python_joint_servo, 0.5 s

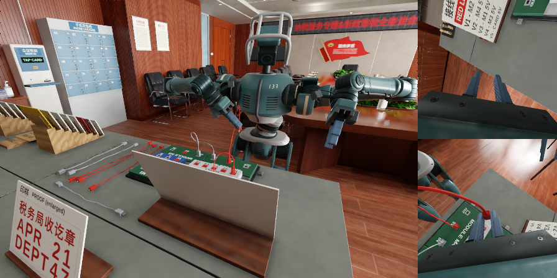R joints 100 35 -88 96 -47 70 -84, 417 -8 262, -25 63 -74, 67 66 33, 15. L joints 139 77 -123 123 -97 64 -38, 473 309 268, 63 -11 -77, -78 -10 -62, 30. Torso joints 352. Base. Camera 1129 236 512, -82 -43 -38, -46 89 -1
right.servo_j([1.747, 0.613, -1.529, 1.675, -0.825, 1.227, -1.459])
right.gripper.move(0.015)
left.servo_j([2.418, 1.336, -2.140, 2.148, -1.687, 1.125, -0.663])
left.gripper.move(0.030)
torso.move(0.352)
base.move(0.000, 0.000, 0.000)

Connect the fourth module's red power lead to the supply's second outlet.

right.servo_j([1.686, 0.643, -1.619, 1.501, -0.735, 1.362, -1.319])
right.gripper.move(0.000)
